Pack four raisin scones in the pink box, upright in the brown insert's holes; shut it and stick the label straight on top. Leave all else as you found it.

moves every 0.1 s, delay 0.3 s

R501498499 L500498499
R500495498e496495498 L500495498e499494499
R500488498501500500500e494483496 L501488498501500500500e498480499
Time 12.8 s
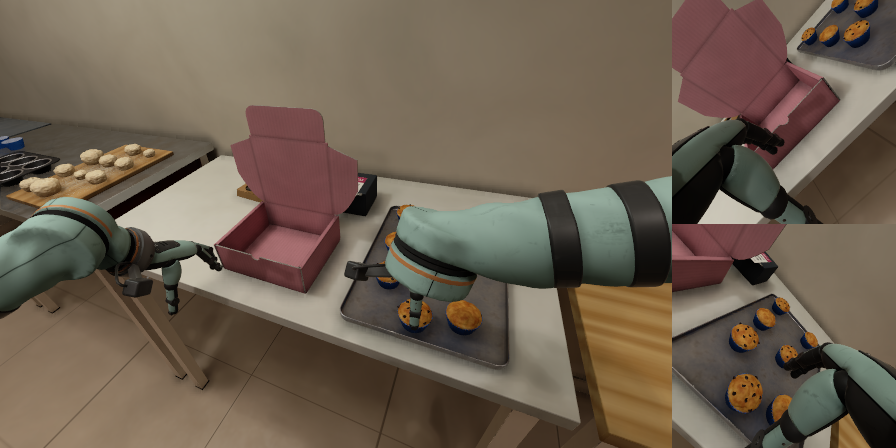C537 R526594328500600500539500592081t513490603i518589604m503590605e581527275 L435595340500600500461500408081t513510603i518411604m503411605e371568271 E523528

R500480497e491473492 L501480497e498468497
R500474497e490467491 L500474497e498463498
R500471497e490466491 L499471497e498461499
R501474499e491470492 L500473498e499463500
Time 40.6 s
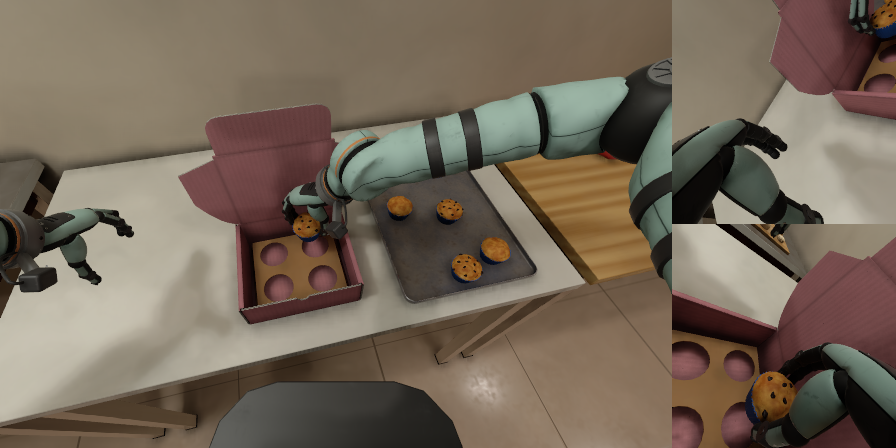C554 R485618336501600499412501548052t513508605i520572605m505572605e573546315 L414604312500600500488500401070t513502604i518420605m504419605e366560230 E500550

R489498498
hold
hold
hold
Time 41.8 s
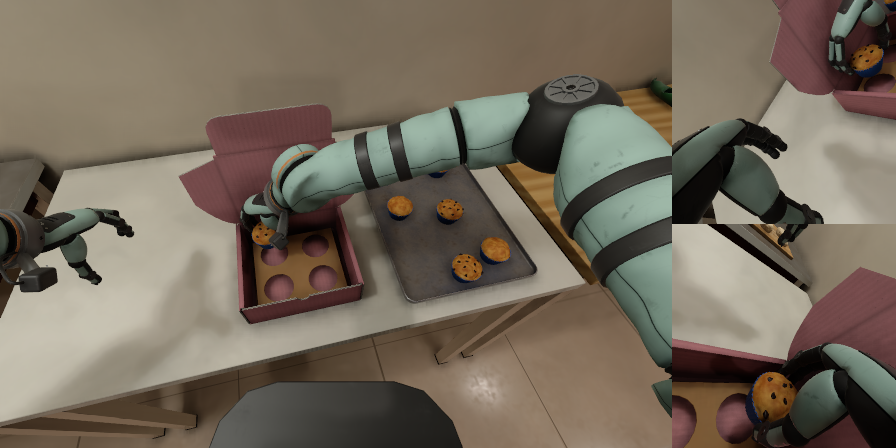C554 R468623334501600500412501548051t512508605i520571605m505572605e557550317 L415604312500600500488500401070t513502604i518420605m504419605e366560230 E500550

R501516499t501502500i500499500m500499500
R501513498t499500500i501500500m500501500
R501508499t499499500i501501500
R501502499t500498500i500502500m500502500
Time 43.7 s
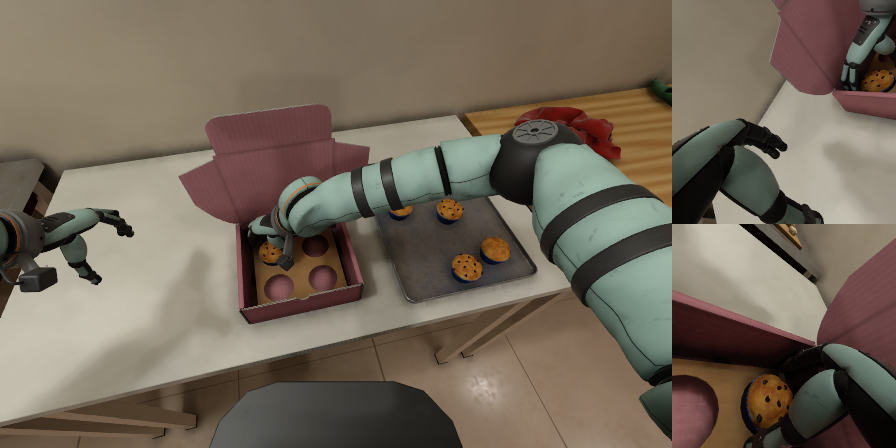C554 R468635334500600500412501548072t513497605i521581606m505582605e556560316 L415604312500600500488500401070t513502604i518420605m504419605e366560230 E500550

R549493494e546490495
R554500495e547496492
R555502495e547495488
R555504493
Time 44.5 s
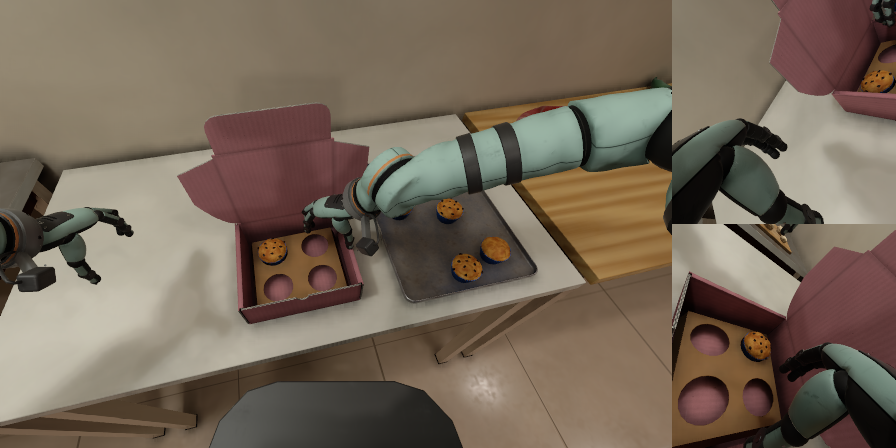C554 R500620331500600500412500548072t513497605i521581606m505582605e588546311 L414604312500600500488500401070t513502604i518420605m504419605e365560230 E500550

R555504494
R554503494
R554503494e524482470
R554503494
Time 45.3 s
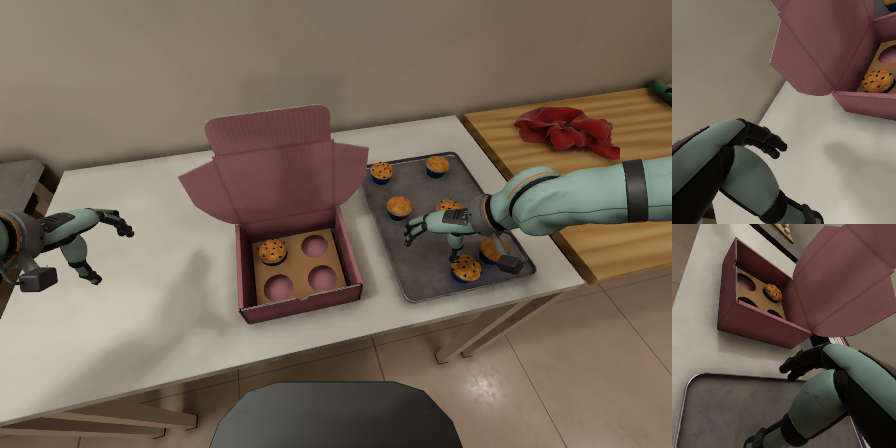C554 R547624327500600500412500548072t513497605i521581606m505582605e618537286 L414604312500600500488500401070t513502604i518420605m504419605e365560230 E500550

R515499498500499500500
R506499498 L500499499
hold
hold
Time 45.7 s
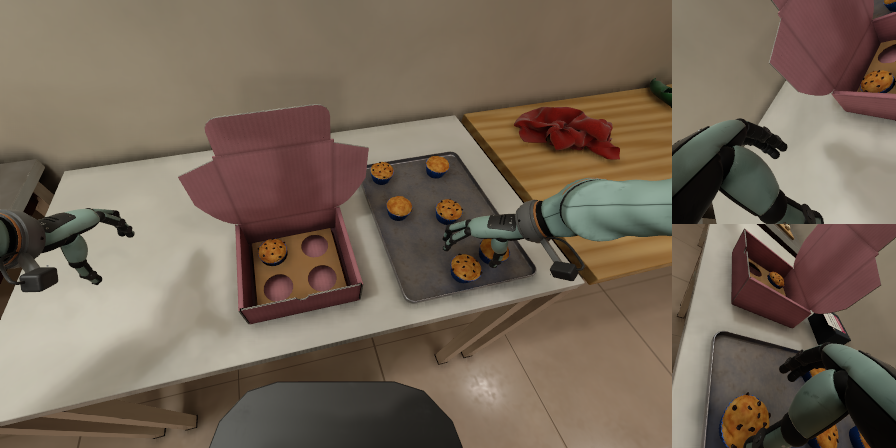C554 R564626326500600500412500548072t513497605i521581606m505582605e625537275 L414604312500600500488500401070t513502604i518420605m504419605e365560230 E500550

hold
hold
R500507500
R500515500
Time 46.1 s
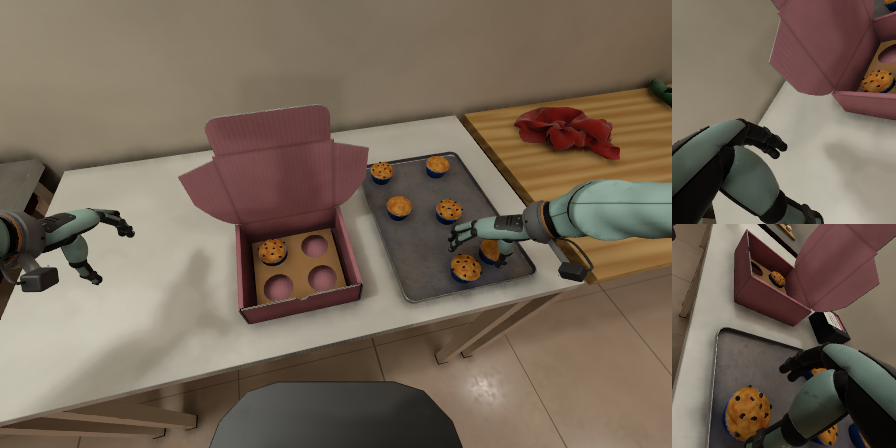C554 R565626325500600500412500548072t513497605i521581606m505582605e626538274 L414604312500600500488500401070t513502604i518420605m504419605e365560230 E500550

R500519499
R500520499t500502500i499498500m500497500
R500519499t500508500i499493500m500492500
R501516499t500511500i500489500m500488500
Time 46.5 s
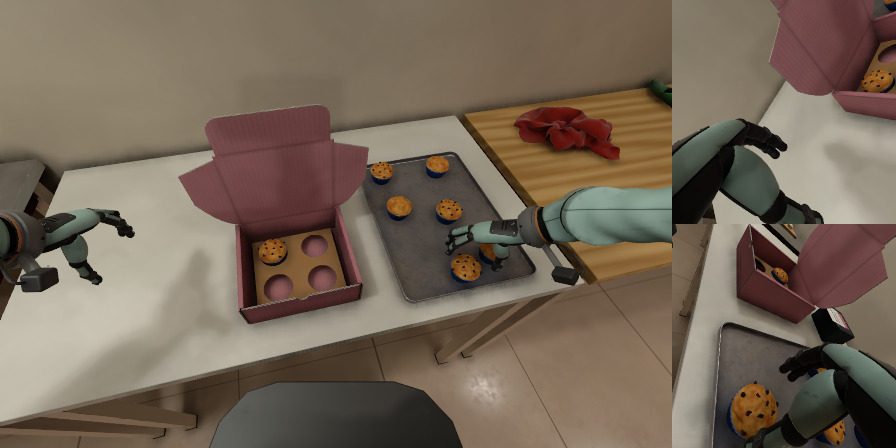C554 R565631326500600500412500548072t513497605i521581606m505582605e626540276 L414604312500600500488500401070t513502604i518420605m504419605e365560231 E500550

R500508499t500511500i500489500m500490500
R500501499t500503500i500499500m500498500
Rt500502500i500502500
hold
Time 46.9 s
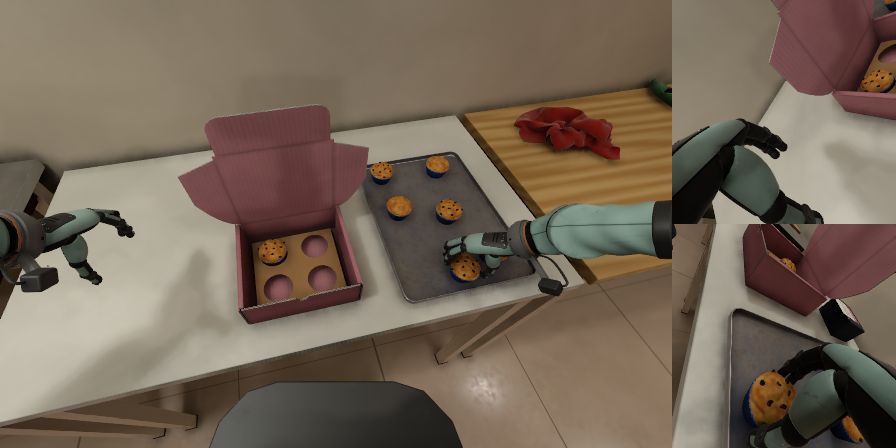C554 R565639325500600499412500548055t513505605i520573606m505573605e625545279 L414604312500600500488500401070t513502604i518420605m504419605e365560230 E500550

R500496500t500504500i500499500m500498500
R500484500i500498500m500497500
R499469499e501480492
R493459499e501475490
R485455502t500504500e498477494
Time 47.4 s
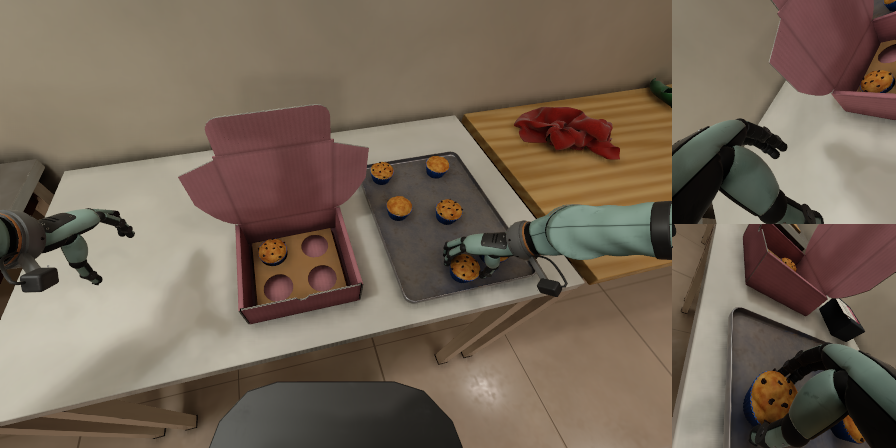C554 R565639326500600500412500548055t513506605i520574606m505573605e625545279 L414604312500600500488500401070t513502604i518420605m504419605e365560230 E500550

R471465505
R458478507
R452490508500500500500
R450496509
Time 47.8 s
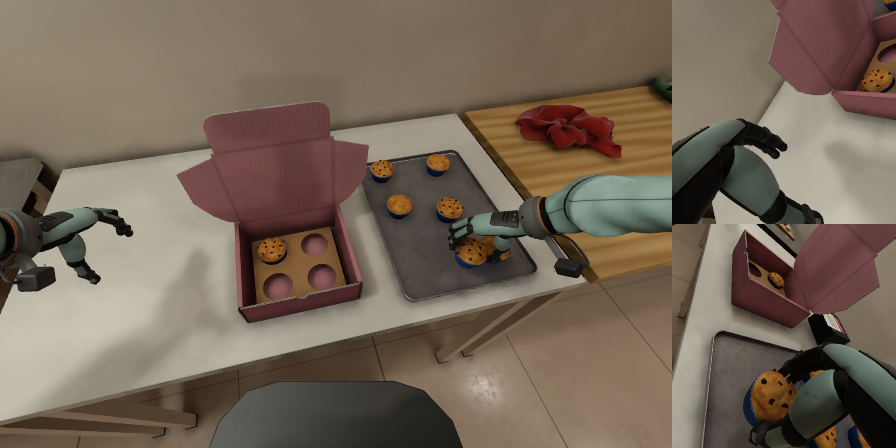C554 R562622326500600500412500548054t513506605i520573606m505572606e625534275 L414603312500600500488500401070t513502604i518420605m504419605e365559230 E500550

R449499508
R450499507
R451499507
R451499508
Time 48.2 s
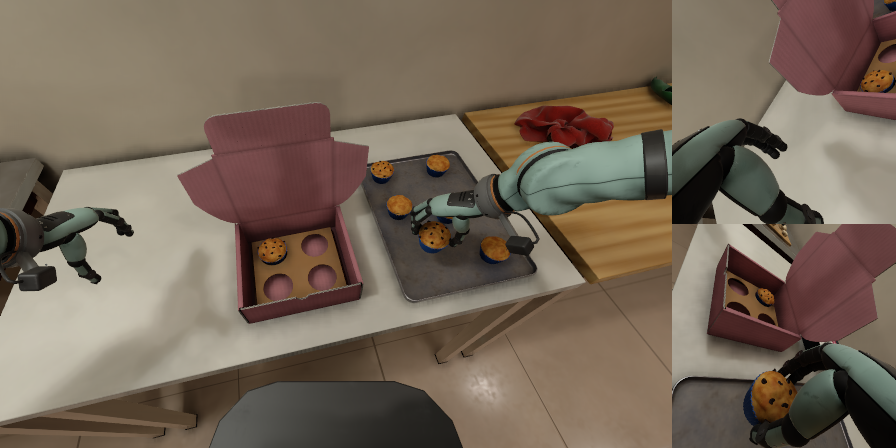C554 R542616330501600500412501548053t513507605i520573606m505572606e613529290 L414604312500600500488500401070t513502604i518420605m504419605e365559230 E500550

R451499509
R450500509i500498500m500497500
R450501509
R452501508
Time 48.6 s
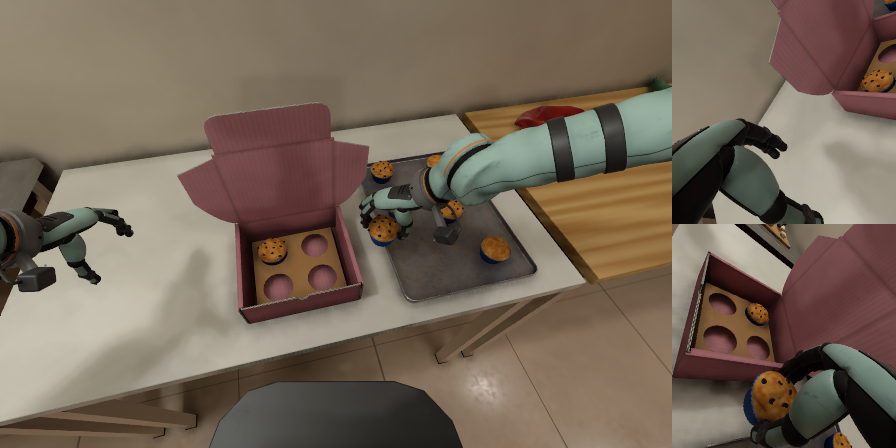C554 R520617334501600500412501547053t513507605i520573606m505572606e599533303 L414604312500600500488500401070t513502604i518420605m504419605e365559230 E500550

R460500506
R470500505
R485499503
R497498500
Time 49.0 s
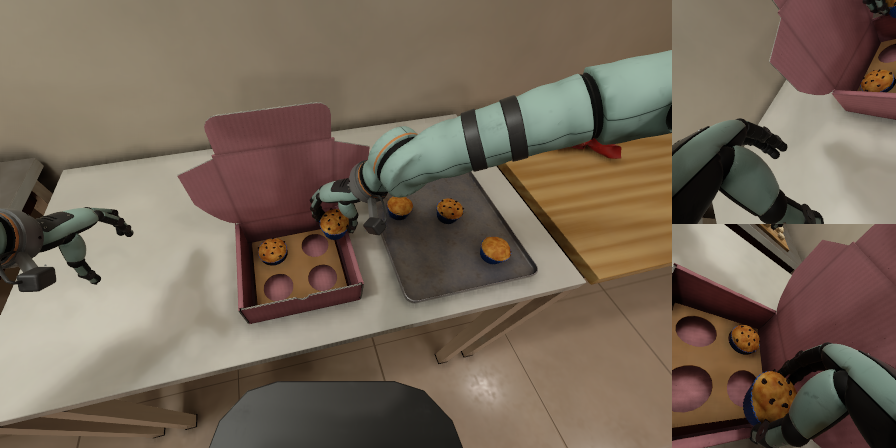C554 R497618338501600500412501547052t513507605i520572606m505571606e580537312 L414604312500600500488500401070t513502604i518420605m504419605e366559230 E500550

R501498499
hold
R501501499
R501510499
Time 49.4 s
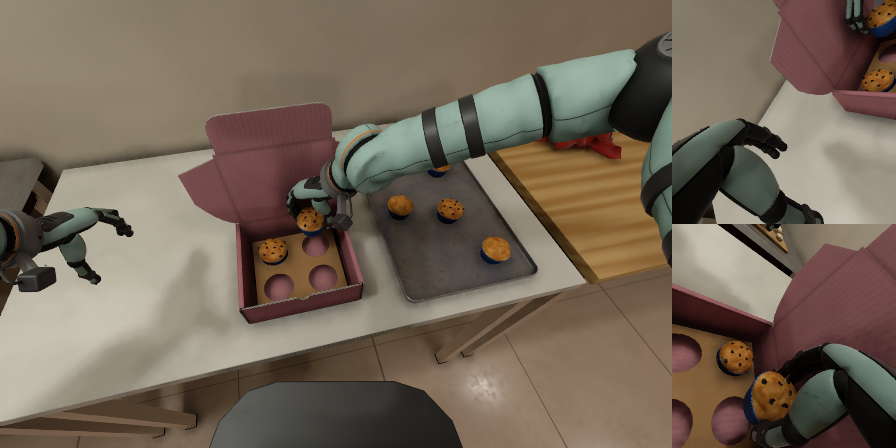C554 R489618339501600500412501548052t513507605i520572606m505571606e573539314 L415604312500600500488500401070t513502604i518420605m504419605e366559230 E500550

R502521499e498515502
R502527499
R502529499
R501525498
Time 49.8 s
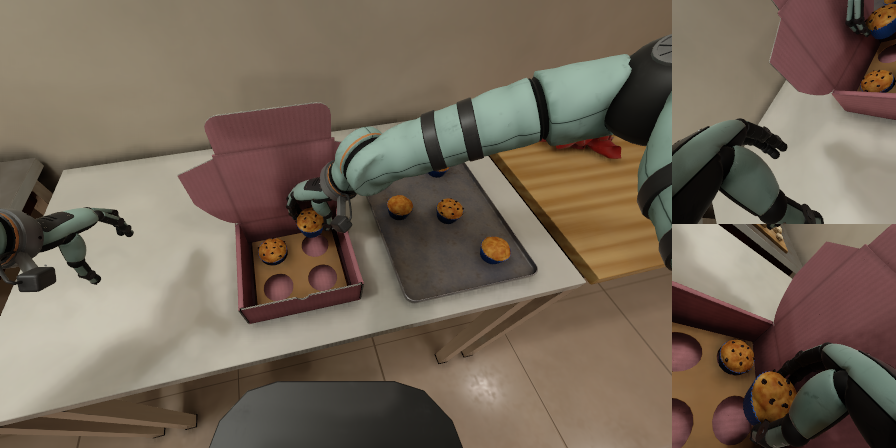C554 R489620339500600500412500548052t513507605i520572606m505571606e573541315 L415604312500600500488500401070t513502604i518420605m504419605e366559230 E500550

R501518499
R501514499t500501500m500499500
R501511499t500499500i500501500m500501500
R501505498t500498500i500502500m500502500
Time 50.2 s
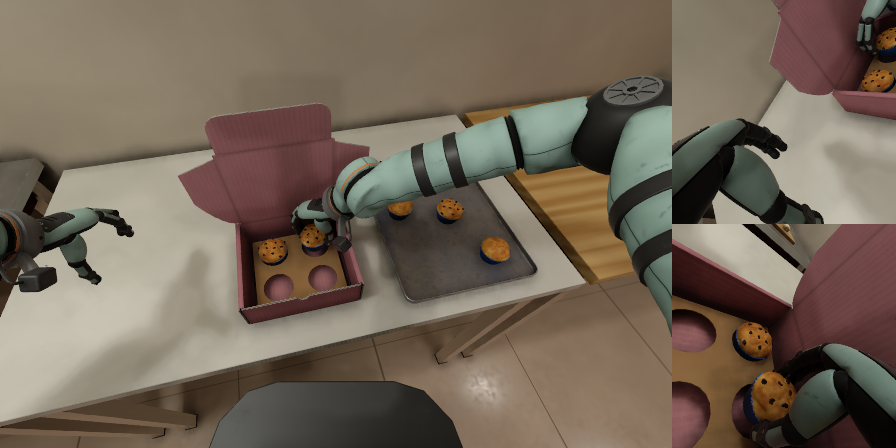C554 R489633339500600500412500548051t513507605i520571606m505571606e572551316 L415604312500600500488500401070t513502604i518420605m504419605e366559230 E500550

Rt500498500i500503500m500502500
Rt500497500i500503500m500503500
Rt500494500i500506500m500507500
Rt500493500i500507500m500508500
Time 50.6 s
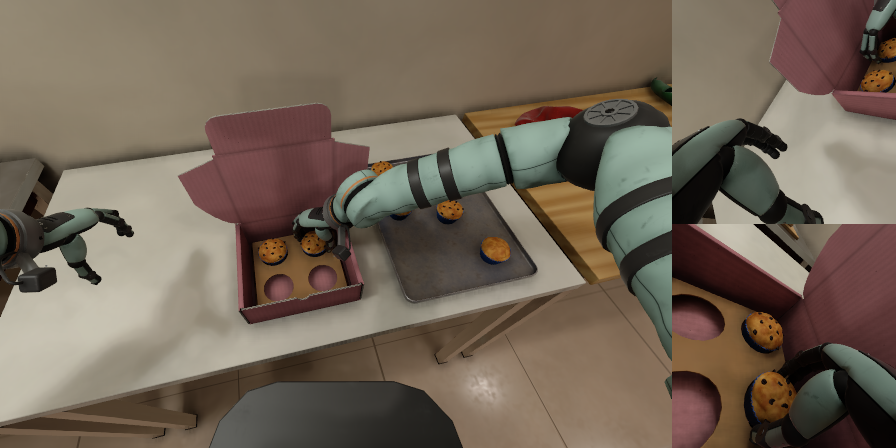C554 R489638339500600500412500548054t513506605i520572606m505572606e571556316 L415604312500600500488500401070t513502604i518420605m504419605e366559230 E500550

Rt500494500
hold
hold
hold
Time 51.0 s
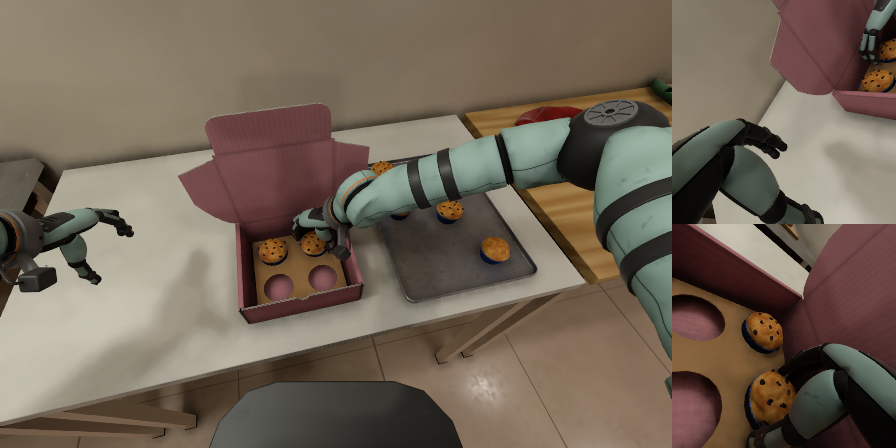C554 R489638339500600500412500548066t513500605i520579606m505579606e572556316 L415604312500600500488500401070t513502604i518420605m504419605e366559230 E500550

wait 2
R501490499
R501475499
R504463499500501500500
R511456499500502500500
R524464499500504500500e520468493
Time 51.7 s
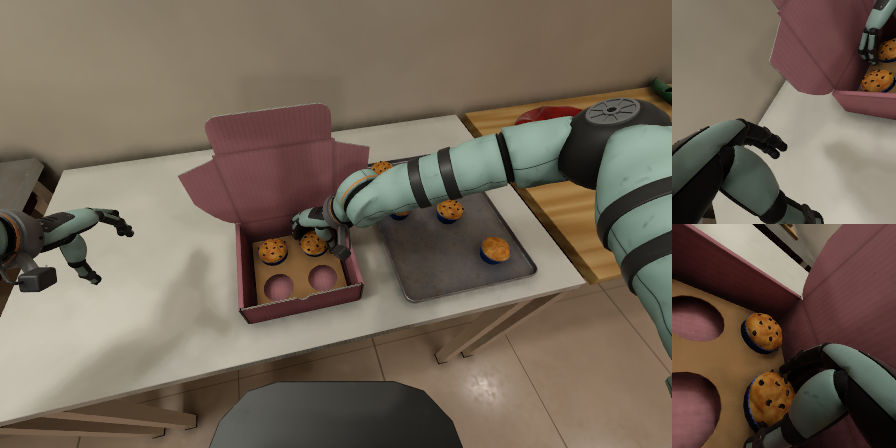C554 R489636339500600500412500548071t513497605i520581606m505581606e572555316 L415604312500600500488500401070t513502604i518420605m504419605e366559230 E500550

R540480498500507500500
R550492499499509500500
R553498501499510500500
R551501506500511500500
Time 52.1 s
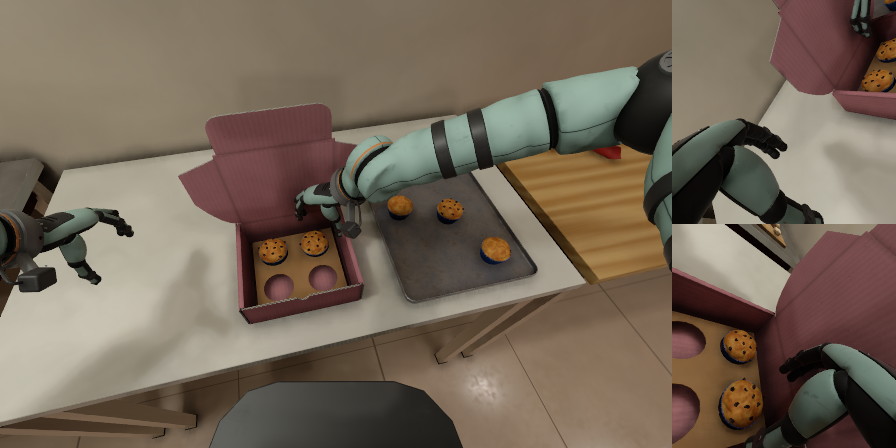C554 R495620339500600501414500551072t513497605i520581606m505581606e578541314 L415604312500600500488500401070t513502604i518420605m504419605e366559230 E500550

R548502513500512499500
R540503524500512499500
R530504537500513500500e501499499
R518504545500512500500
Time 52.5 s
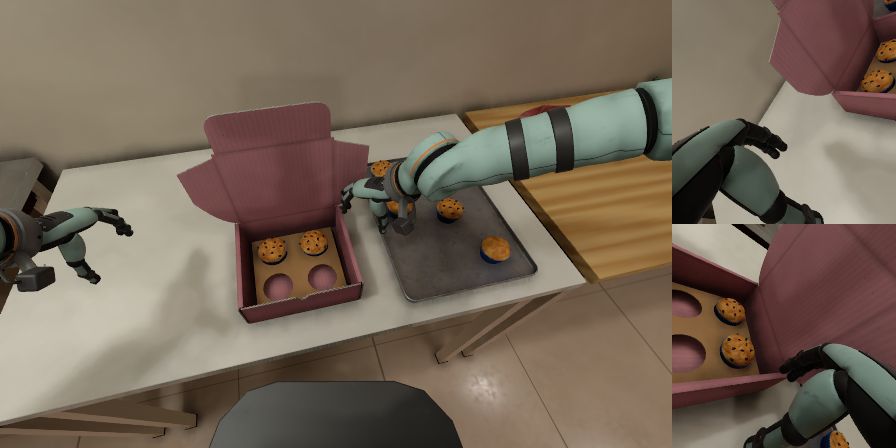C554 R516618341500600500423499563072t513497605i520581606m505581606e596539306 L414603312500600500488500401070t513502604i518420605m504419605e365559230 E500550

R507504549500511499500
R500505550500510499500
R498505550501510500500
R497504550501510500500
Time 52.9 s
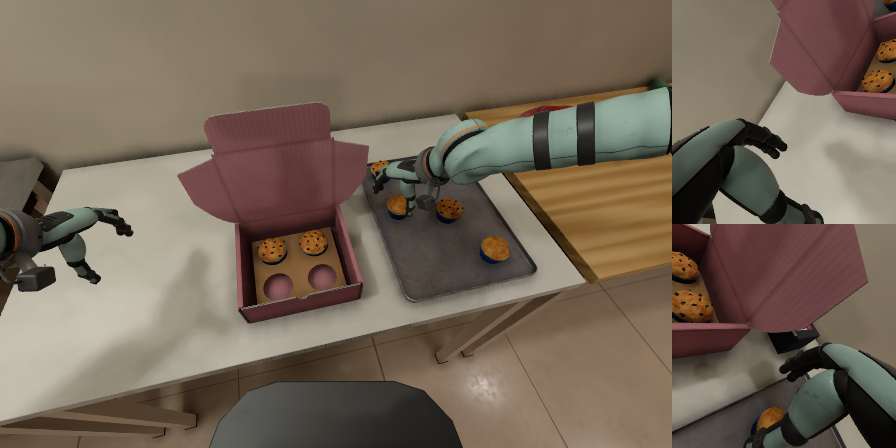C554 R530621356500600500436500577072t513497605i520581606m505581606e598539305 L414603312500600500488500401070t513502604i518420605m504419605e365559230 E500550

R497503551501510500500
R498503543502508500500
R498503531502506500500
R498501518
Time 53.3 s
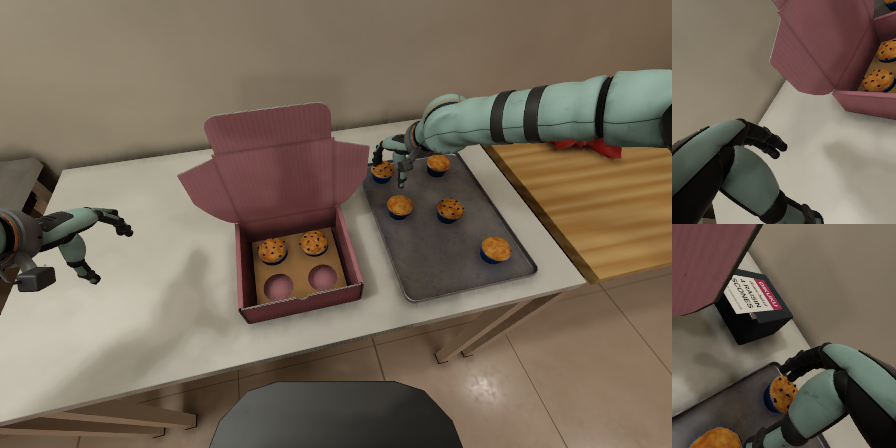C554 R530623379500600499449501586072t513497605i520581606m505581606e586544311 L414604312500600500488500401070t513502604i518420605m504419605e366559230 E500550

R499500506501501500500
hold
hold
hold
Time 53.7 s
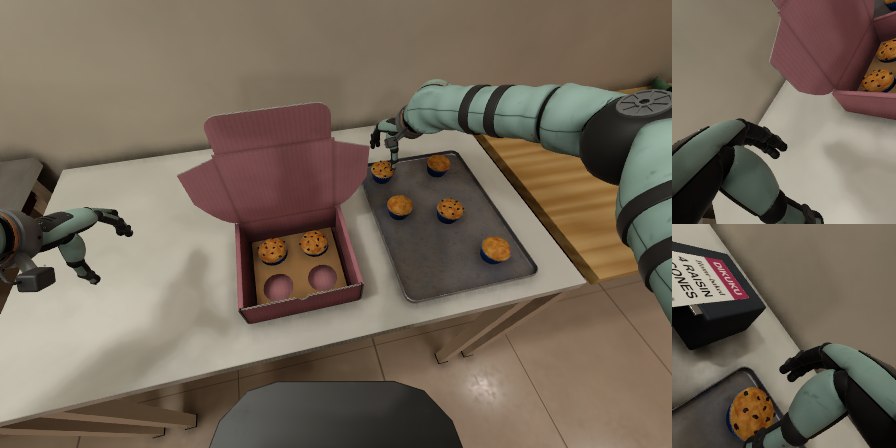C554 R529625393500600499457501590072t513497605i520581606m505581606e576553314 L414604311500600500488500401070t513502604i518420605m504419605e366559229 E500550

hold
hold
hold
hold
hold
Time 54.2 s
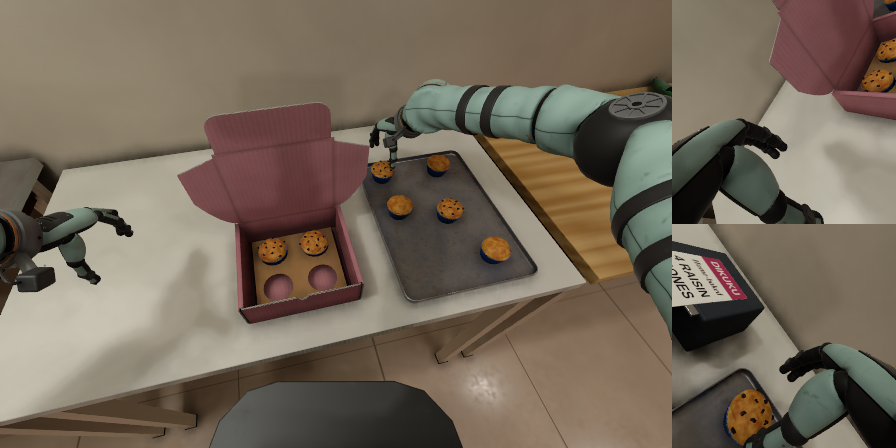C554 R528625394500600500457500590072t513497605i520581606m505581606e575554315 L414604311500600500488500401070t513502604i518420605m504419605e366559230 E500550

hold
R501498499
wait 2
R501507498
R502515498
R502519499
R502520499t500502500i500499500m500498500
R502519499t500508500i500493500m500493500
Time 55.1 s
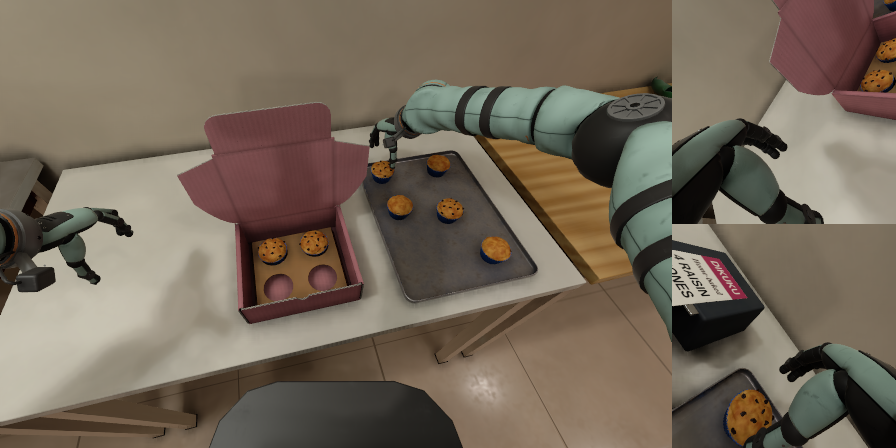C554 R528627394500600500457500590072t513497605i520581606m505581606e575555315 L414604311500600500488500401070t513502604i518420605m504419605e366559230 E500550

R502515499t500511500i500489500m500489500
R501508499t500511500i500490500m500489500
Rt500502500i500501500m500499500
Rt500502500i500503500m500501499
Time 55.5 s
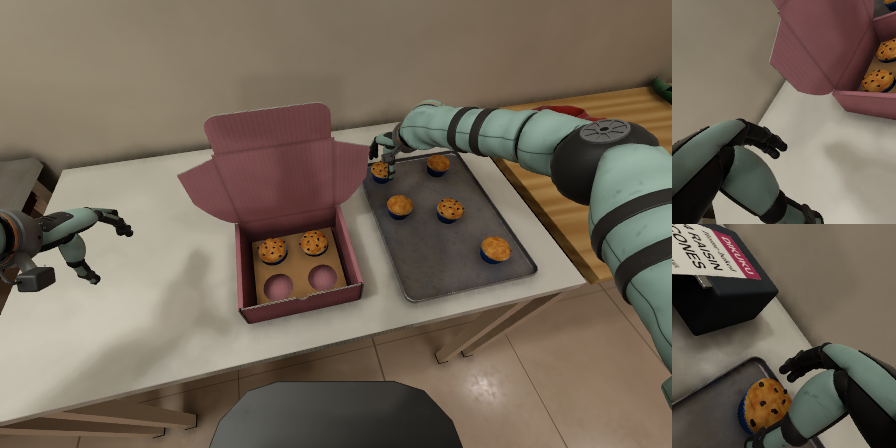C554 R529636394500600500457500590067t513500605i520579606m505579606e573562314 L414604311500600500488500401070t513502604i518420605m504419605e366559230 E500550

Rt500505500i500500499m500499499
R501496498t500504500i500498500
R501483498m500497500e503486501
R501468498t500503500i500498500m500496500e506474502
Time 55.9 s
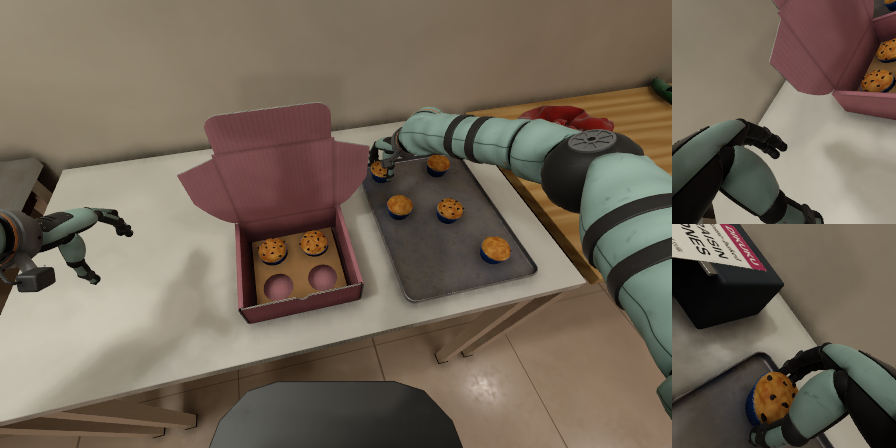C554 R529638394500600500457500590055t513506605i520574606m505574605e572564314 L414604311500600500488500401070t513502604i518420605m504419605e366559230 E500550

R501458492500499500500
R501455482500498500500m500497500
R502464468500495500500t500504500
R502478456499493500500
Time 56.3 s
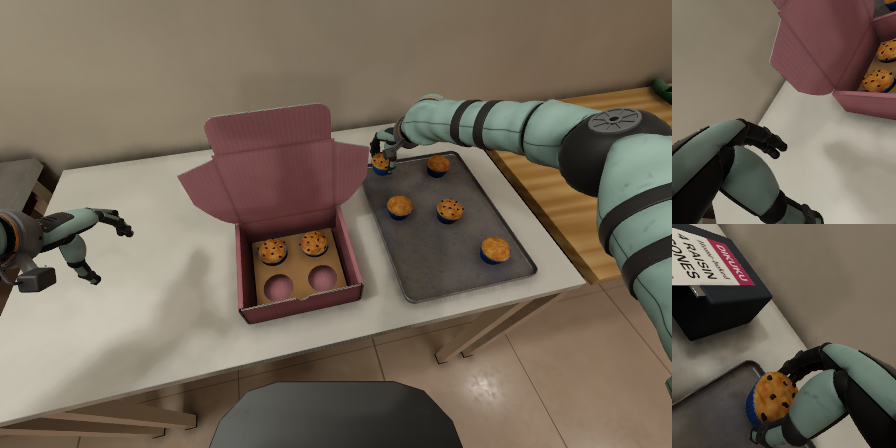C554 R529630393500600500457500590053t513507605i520572606m505572605e574558315 L414604311500600500488500401070t513502604i518420605m504419605e366559229 E500550

R502489449499492500500
R502496447499492500500
R500499446499492500500
R497498447499491500500
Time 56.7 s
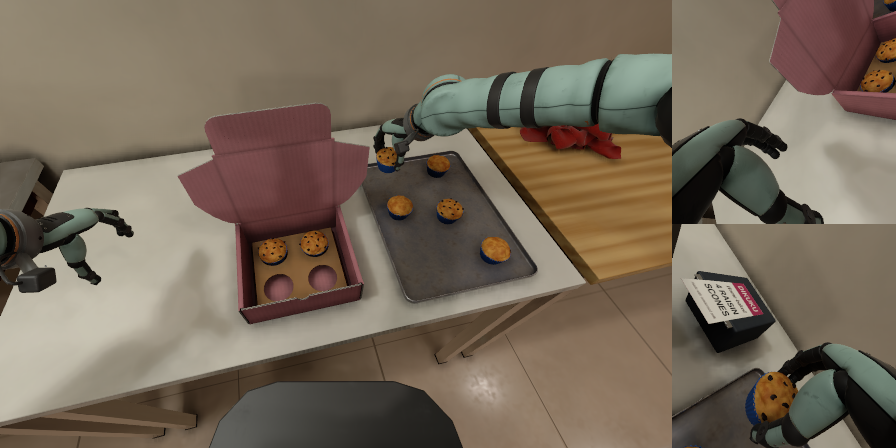C554 R529617379501600501450500587052t513507605i520572605m505572605e585541311 L414604312500600500488500401070t513502604i518420605m504419605e366560230 E500550

R491499448499490500500e516496490
R483500450499490501500e508499495
R474500455499491501500
R467500460499491500500
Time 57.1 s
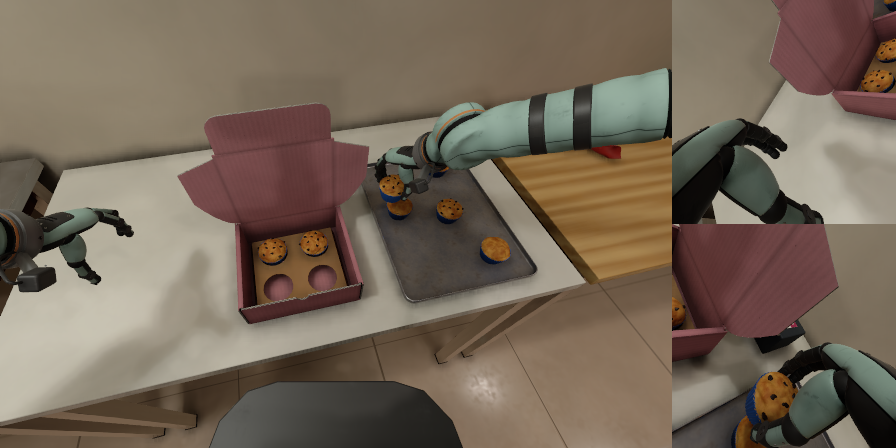C554 R529616356501600501439500579051t513508605i520572605m505572605e597536305 L414604312500600500488500401070t513502604i518420605m504419605e365559230 E500550

R460500467499490500500
R456500472499491500500
R455500474500492500500
R455499476500492501500
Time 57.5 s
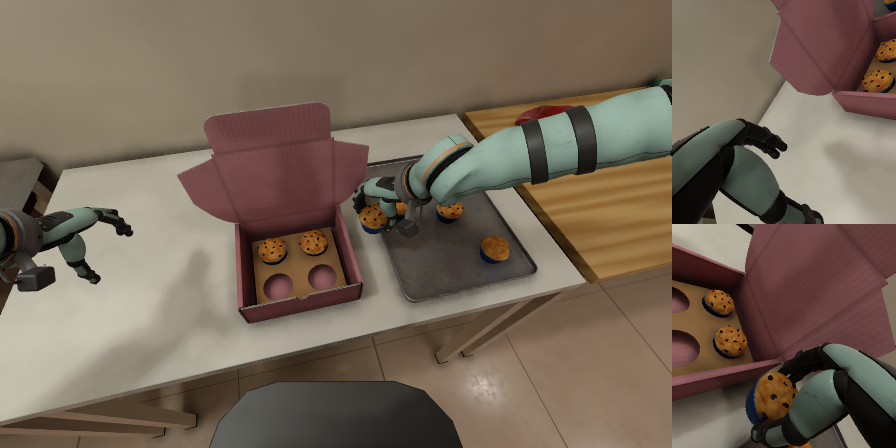C554 R516617337500600500428500570051t513508605i520572605m505572605e597536305 L414603312500600500488500401070t513502604i518420605m504419605e365559230 E500550

R455499477500492501500e461504513
R455500477500492500500
R456500477500492500500
R458500478500492501500
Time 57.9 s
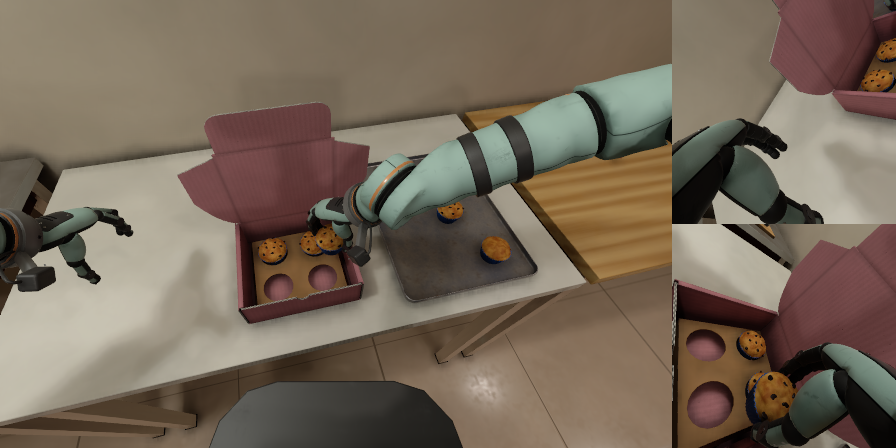C554 R496617326500600500420500560051t513508605i520572605m505572605e583540312 L414604312500600500488500401070t513502604i518420605m504419605e366559230 E500550

R468499483500494501500
R480499489500496501500
R491498494
hold
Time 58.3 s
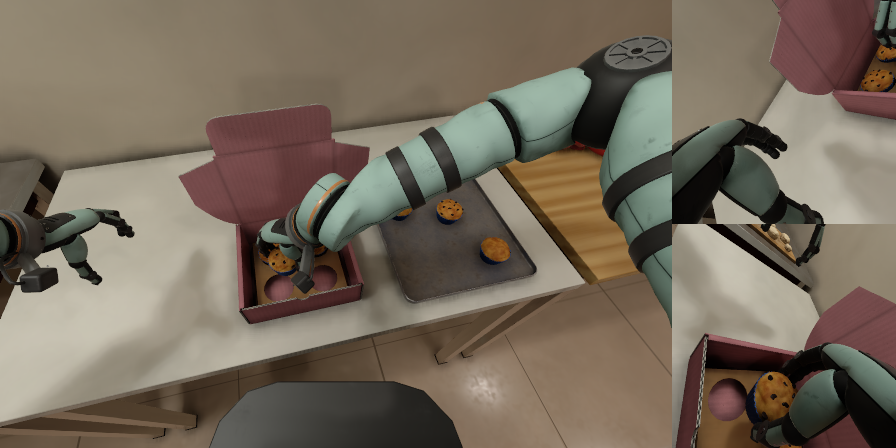C554 R476618317501600500414501550051t513508605i520572605m505572605e565542316 L415604312500600500488500401070t513502604i518420605m504419605e366559230 E500550

hold
hold
R500510498t499504500i500498500m500497500
R500522498
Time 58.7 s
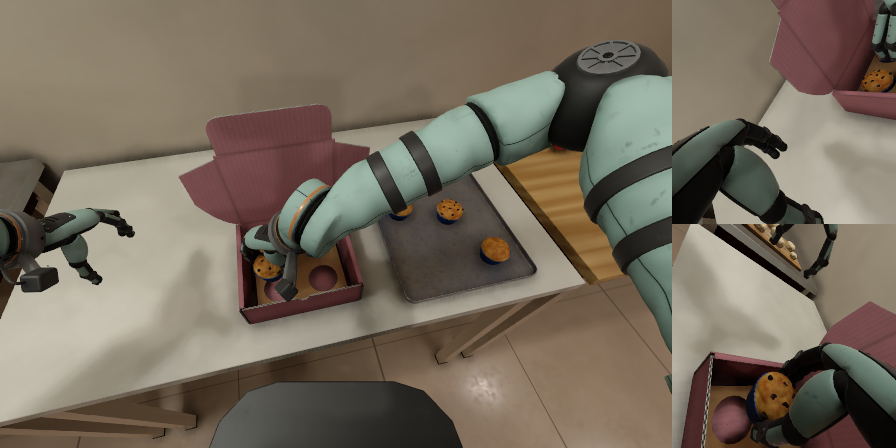C554 R472618315500600500412500548051t513508605i520572605m505572605e559543316 L415604312500600500488500401070t513502604i518420605m504419605e366559230 E500550

R501528498
R502529499e496524500
R501524499
R501518499t500503500
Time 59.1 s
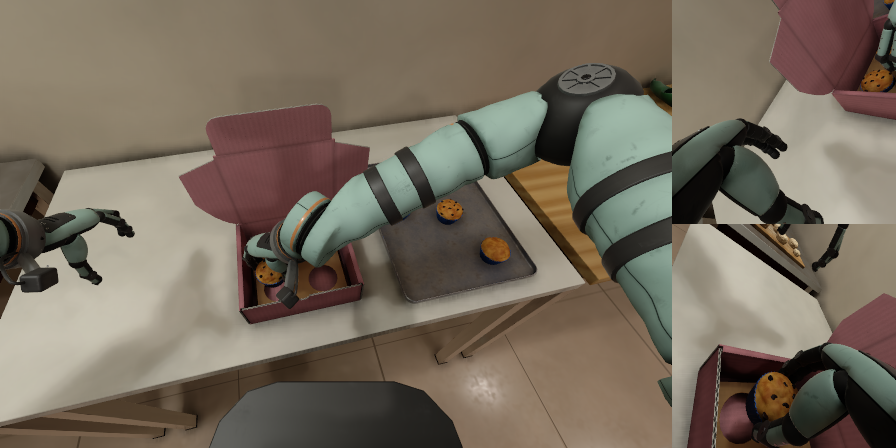C554 R472625315500600500412500548050t512508605i520571605m505571606e559548317 L415604312500600500488500401070t513502604i518420605m504419605e366559230 E500550

R501514498t500501500i500499500m500499500
R501511498t500499500i500501500m500501500
R501505499t500498500i500502500m500502500
R501500500t500498500i500503500m500502500
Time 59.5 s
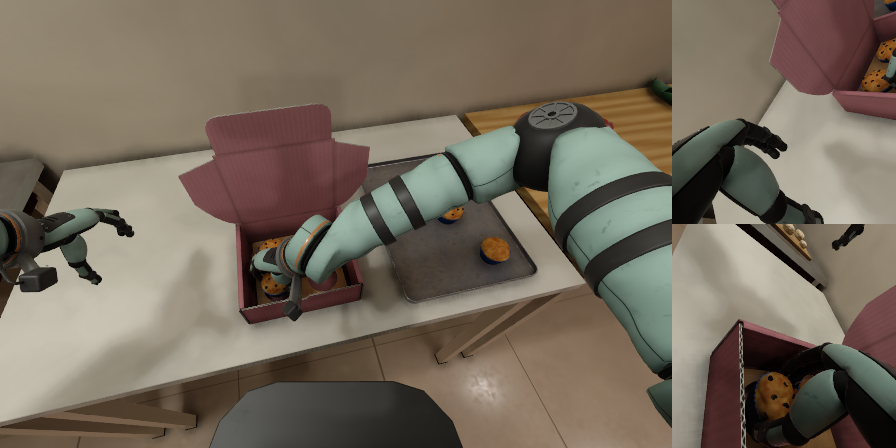C554 R472636315500600500412500548050t512508605i520571605m505571606e558557316 L415604312500600500488500401070t513502604i518420605m504419605e366559230 E500550

Rt500497500i500503500m500503500
Rt500494500i500506500m500506500
Rt500491500i500508500m500508500
hold
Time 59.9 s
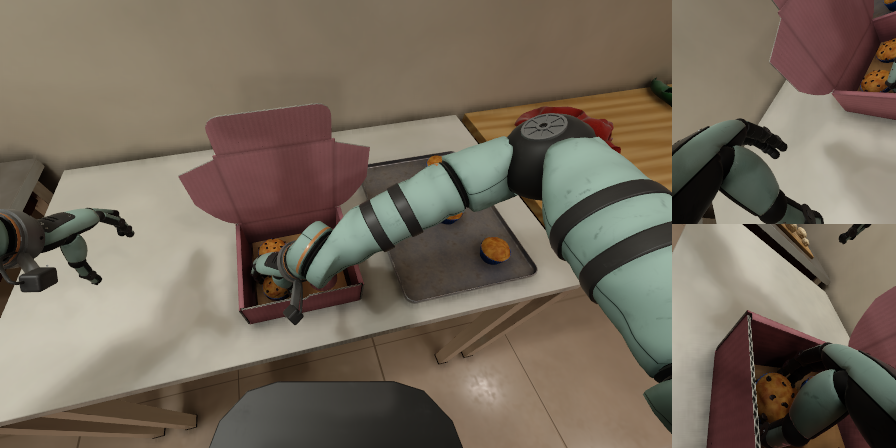C554 R472638315500600500412500548054t512506605i520573605m505573606e558560316 L415604312500600500488500401070t513502604i518420605m504419605e366559230 E500550

hold
hold
hold
hold
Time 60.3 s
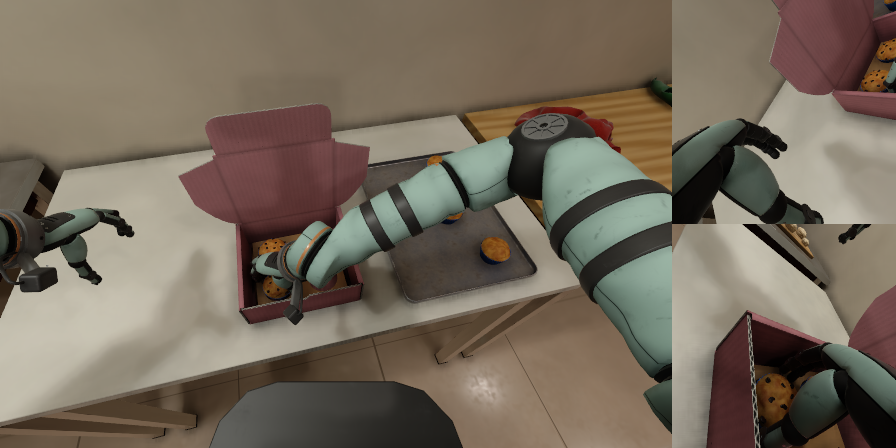C554 R472638315500600500412500548072t512497605i520581605m505582606e558560316 L415604312500600500488500401070t513502604i518420605m504419605e366559230 E500550

hold
R501489499
R501475499
R504464501
R510457503
R521465509
R535482517e531476496
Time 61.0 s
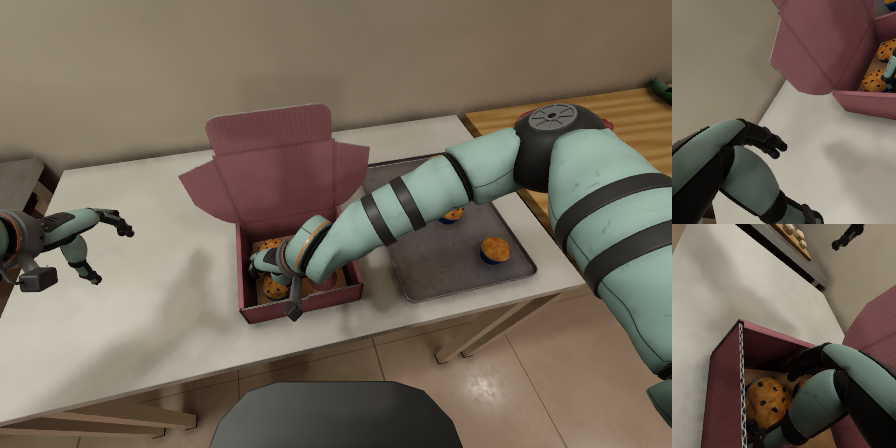C554 R472633315500600500412500548072t512497605i520581605m505582606e558556316 L415604312500600500488500401070t513502604i518420605m504419605e366559230 E500550

R544495521
R547500522
R546502522
R545502522
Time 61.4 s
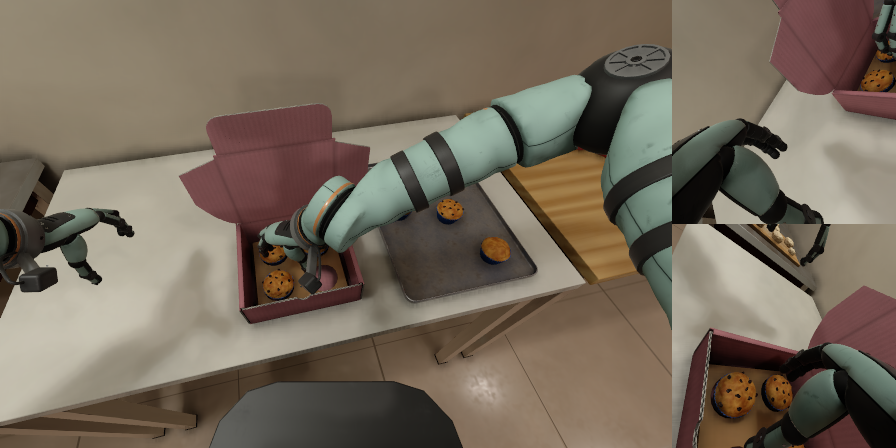C554 R482620320500600500412500548072t512497605i520581605m505582606e569542316 L415604312500600500488500401070t513502604i518420605m504419605e366559230 E500550

R545502522
R546502522
R546502522e512479489
R545503521500499499500e502474492
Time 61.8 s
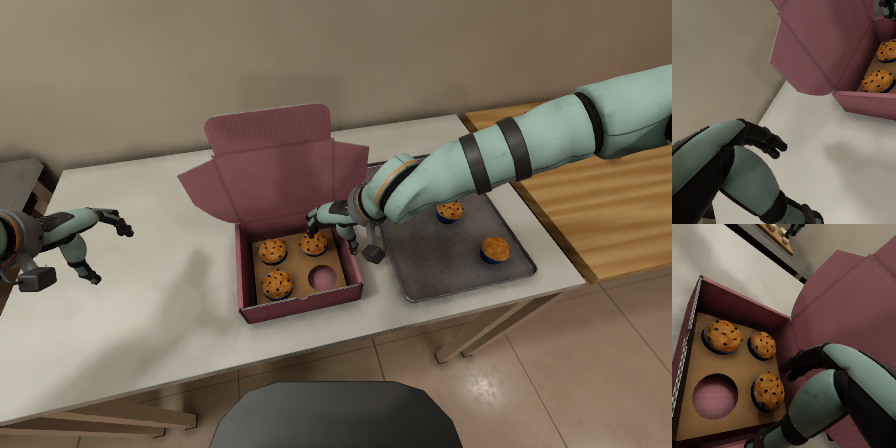C554 R501621330500600500412500548072t512497605i520581605m505582606e585539311 L414604312500600500488500401070t513502604i518420605m504419605e365559230 E500550

R543502521e502480493 Le499499501
R539501520e519503490
R538501519
R542502519500500500500
